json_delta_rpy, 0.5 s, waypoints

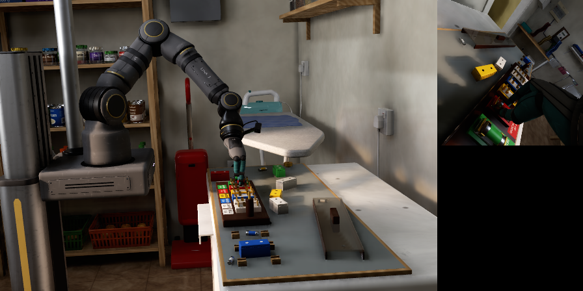R 420 -112 55, 1 0 -100, -2 -100 0, 1, tips 13 30 105, 13 49 105, 6 38 53. Base. Camera 303 -1425 399, 5 98 -18, 100 -6 -4

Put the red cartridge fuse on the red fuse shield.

{"arm": {"position": {"x": -0.3, "y": -0.4, "z": -0.4}, "rotation": {"roll": 0.0, "pitch": 0.2, "yaw": 0.0}, "grip": 0.03, "thumb": {"thumb_x": 0.3, "thumb_y": -2.0, "thumb_z": 0.2}, "index": {"index_x": -0.2, "index_y": 0.8, "index_z": 0.0}, "middle": {"middle_x": 0.0, "middle_y": 0.0, "middle_z": -0.1}}}
